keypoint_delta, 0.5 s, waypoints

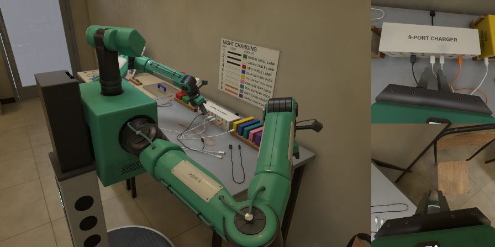R 323 507 690, 25 97 0, -2 0 -100, 25. L 111 636 1417, 45 87 21, 42 0 -91, 22. Base. Camera 723, 0 45 89, 100 -1 0

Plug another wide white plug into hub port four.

R500500500 L527501356496500448526500464 B500500500
